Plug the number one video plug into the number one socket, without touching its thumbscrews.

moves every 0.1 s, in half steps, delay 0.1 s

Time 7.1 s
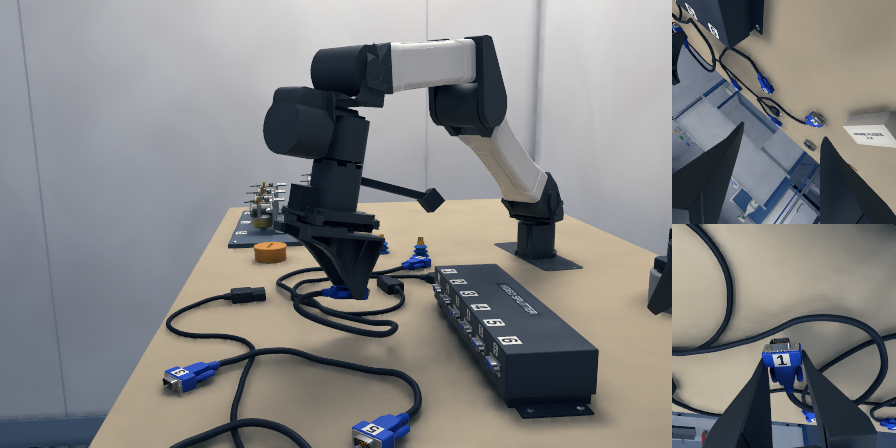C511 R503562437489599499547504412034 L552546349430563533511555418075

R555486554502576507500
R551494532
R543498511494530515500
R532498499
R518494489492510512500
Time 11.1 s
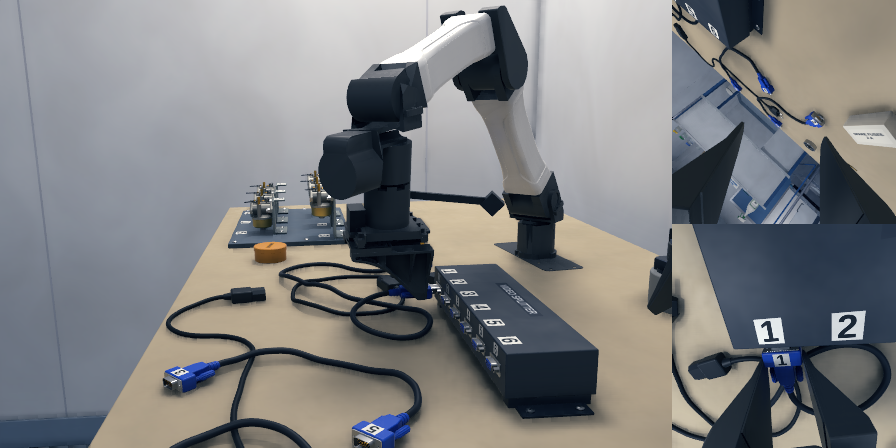C511 R524565453501598520515519403034 L552546349430563533511556418075

R692454527514500439500
R716446530517500430500
R720444532
R707446528516504423500
R667458522513504433500
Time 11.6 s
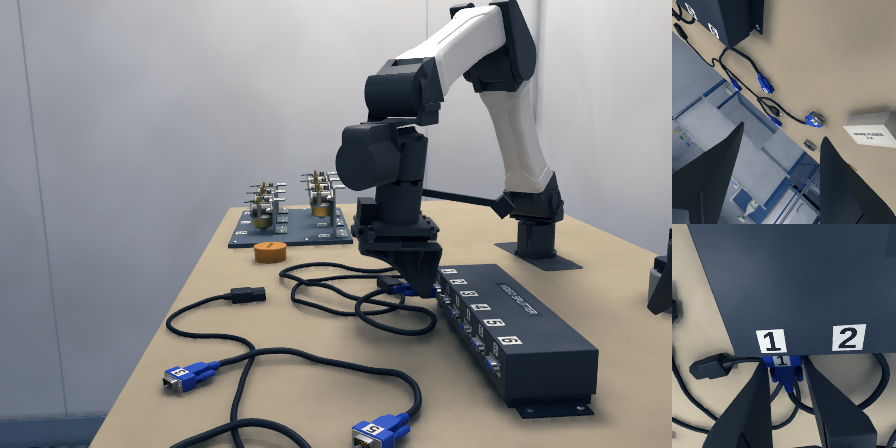C511 R526565453494598518515519403034 L552546349430563533511555418075

R619472514509504448500
R569482508504506466500
R526488504500506479500
R518490503499506481500
R517490505
R520488504501504484500
R522488504
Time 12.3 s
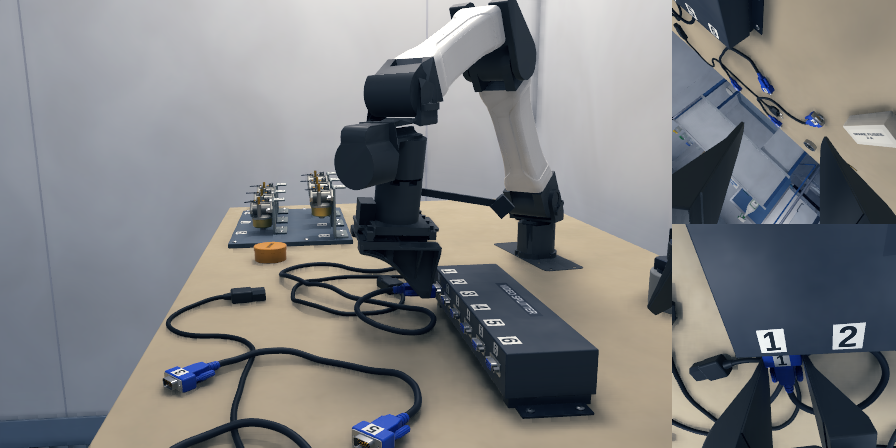C511 R525565453495599516513517402034 L552546349430563533511556418075

hold
R518488501501502488500
R502490499497504495500
R483492495494504505500
R467492490492506512500
R455492489491506516500
R455492489491506518500
R457492489
hold
hold
R479492494495504509500
R497492497497502503530
R501492498498502501500
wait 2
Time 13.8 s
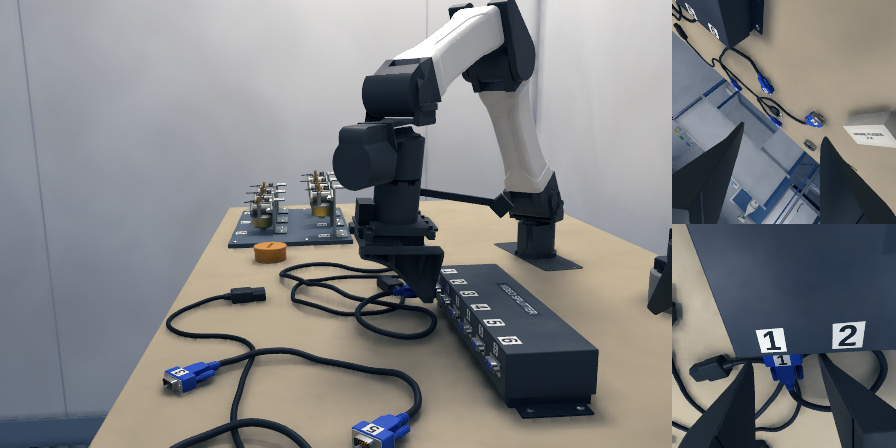C511 R524565453495599516512517402064 L552546349430563533511556418075

R499488498
R499464496496504505500
R502436494494504507500
R502408492491504508500
R504384493486504513511
R509382498475504520500
R517392511467502526500
